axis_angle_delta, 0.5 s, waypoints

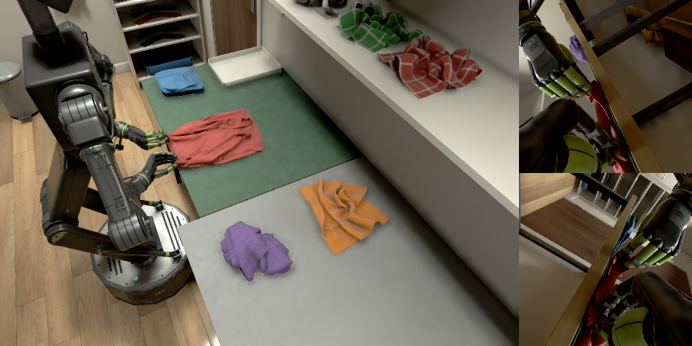R 246 -111 825, 99 0 -16, 0 100 1, 0, tips 18 49 121, 21 63 125, 4 51 126, -13 53 122, -27 54 109. L 243 46 823, 98 -2 -18, 2 100 0, 0, tips 11 -42 124, 22 -50 126, 4 -58 125, -13 -47 122, -27 -49 109. Base. Camera 151 -1047 1803, 28 59 -76, 90 -43 0

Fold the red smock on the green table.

right position: -0.3 0.1 -0.2; rotation: -0.03 -1.00 0.00 7.3; thumb: 0.0 1.6 -0.8; index: -0.1 -1.0 -0.3; middle: 0.0 -0.7 -0.4; ring: 0.0 0.1 0.0; little: 0.0 0.0 0.0
left position: -0.2 0.0 -0.2; rotation: -0.04 -1.00 -0.01 7.2; thumb: 0.6 -2.5 -1.1; index: -0.3 1.7 -0.7; middle: 0.1 0.6 -0.3; ring: 0.0 0.0 0.0; little: 0.0 0.0 0.0
base: 0.0 0.0 0.0
